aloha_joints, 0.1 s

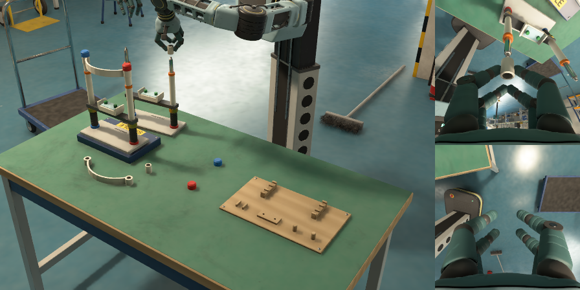R joints 115 84 -107 91 93 -98 80, 429 -500 1050, 0 0 -100, 29 -96 0, 29, tips 18 -23 131, 19 23 131, -19 23 131, -19 -22 131. L joints 94 27 -83 83 -65 90 24, 468 25 1087, -23 -35 -91, 83 -56 0, 15, tips 19 15 131, 19 -16 130, -19 -6 128, -19 5 127. Torso joints 726. Base. Camera 1188 1710 1787, -40 -75 -52, -88 47 0
[1.643, 0.473, -1.445, 1.445, -1.128, 1.562, 0.422, 0.14, 0.019, 0.015, 0.131, 0.019, -0.016, 0.130, -0.019, -0.006, 0.128, -0.019, 0.005, 0.127, 2.007, 1.468, -1.870, 1.590, 1.616, -1.702, 1.397, 0.26, 0.018, -0.023, 0.131, 0.019, 0.023, 0.131, -0.019, 0.023, 0.131, -0.019, -0.022, 0.131, 0.726, 0.000, 0.000, 0.000]

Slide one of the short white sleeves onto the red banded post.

[1.631, 0.474, -1.452, 1.448, -1.137, 1.550, 0.416, 0.00, 0.019, 0.001, 0.125, 0.019, 0.009, 0.119, -0.019, 0.007, 0.121, -0.019, -0.008, 0.120, 2.007, 1.468, -1.870, 1.589, 1.617, -1.702, 1.397, 0.26, 0.018, -0.023, 0.131, 0.019, 0.023, 0.131, -0.019, 0.023, 0.131, -0.019, -0.023, 0.131, 0.726, 0.000, 0.000, 0.000]
